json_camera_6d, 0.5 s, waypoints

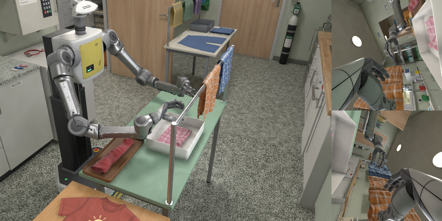R 84 14 1548, 99 12 6, 7 -84 54, 60, tips 12 13 134, 25 89 135, 7 89 136, -12 89 131. L 184 -94 1755, 69 47 -55, 59 6 80, 59, tips 12 -13 134, 25 -88 135, 7 -89 136, -12 -89 132. Base. Camera 1847, 4 -86 -51
{"right": {"position": [0.084, 0.014, 1.548], "rotation": [-0.115, 0.534, 0.837, 0.071, -0.837, 0.543], "gripper": 0.060, "thumb": [0.012, 0.013, 0.134], "index": [0.025, 0.089, 0.135], "middle": [0.007, 0.089, 0.136], "ring": [-0.012, 0.089, 0.131]}, "left": {"position": [0.184, -0.094, 1.755], "rotation": [-0.417, 0.878, 0.235, 0.590, 0.065, 0.805], "gripper": 0.059, "thumb": [0.012, -0.013, 0.134], "index": [0.025, -0.088, 0.135], "middle": [0.007, -0.089, 0.136], "ring": [-0.012, -0.089, 0.132]}, "base": [0.000, 0.000, 0.000]}

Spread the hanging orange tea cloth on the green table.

{"right": {"position": [0.103, 0.006, 1.534], "rotation": [0.047, 0.739, 0.672, -0.038, -0.671, 0.741], "gripper": 0.060, "thumb": [0.012, 0.013, 0.134], "index": [0.025, 0.088, 0.135], "middle": [0.007, 0.089, 0.136], "ring": [-0.012, 0.089, 0.131]}, "left": {"position": [0.204, -0.097, 1.744], "rotation": [-0.118, 0.934, 0.337, 0.727, -0.150, 0.669], "gripper": 0.059, "thumb": [0.013, -0.013, 0.134], "index": [0.025, -0.088, 0.135], "middle": [0.007, -0.089, 0.135], "ring": [-0.012, -0.089, 0.132]}, "base": [0.000, 0.000, 0.000]}
